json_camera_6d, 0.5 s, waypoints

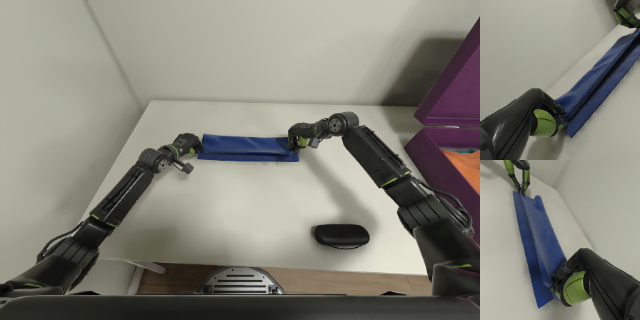R 210 -50 720, -4 57 82, -67 -62 41, 0, tips 17 32 124, 22 47 125, 5 45 125, -12 47 122, -28 49 109. L -168 -39 740, 20 25 95, -38 91 -16, 0, tips 16 -43 124, 23 -57 127, 4 -44 124, -12 -47 122, -28 -49 109. Base. Head 0 52. Camera 585, 0 -62 -79
{"right": {"position": [0.210, -0.050, 0.720], "rotation": [-0.744, 0.532, -0.405, -0.668, -0.623, 0.407], "gripper": 0.000, "thumb": [0.017, 0.032, 0.124], "index": [0.022, 0.047, 0.125], "middle": [0.005, 0.045, 0.125], "ring": [-0.012, 0.047, 0.122], "little": [-0.028, 0.049, 0.109]}, "left": {"position": [-0.168, -0.039, 0.740], "rotation": [0.904, 0.331, -0.272, -0.381, 0.911, -0.158], "gripper": 0.000, "thumb": [0.016, -0.043, 0.124], "index": [0.023, -0.057, 0.127], "middle": [0.004, -0.044, 0.124], "ring": [-0.012, -0.047, 0.122], "little": [-0.028, -0.049, 0.109]}, "base": [0.000, 0.000, 0.000], "head": [0.001, 0.906]}

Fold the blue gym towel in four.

{"right": {"position": [0.207, -0.045, 0.731], "rotation": [-0.744, 0.535, -0.400, -0.666, -0.548, 0.506], "gripper": 0.000, "thumb": [0.020, 0.068, 0.106], "index": [0.018, 0.027, 0.114], "middle": [0.005, 0.036, 0.119], "ring": [-0.012, 0.048, 0.122], "little": [-0.028, 0.049, 0.109]}, "left": {"position": [-0.169, -0.037, 0.740], "rotation": [0.904, 0.331, -0.272, -0.384, 0.906, -0.175], "gripper": 0.000, "thumb": [0.020, -0.081, 0.102], "index": [0.019, -0.029, 0.114], "middle": [0.005, -0.036, 0.119], "ring": [-0.012, -0.048, 0.122], "little": [-0.028, -0.050, 0.109]}, "base": [0.000, 0.000, 0.000], "head": [-0.001, 0.907]}
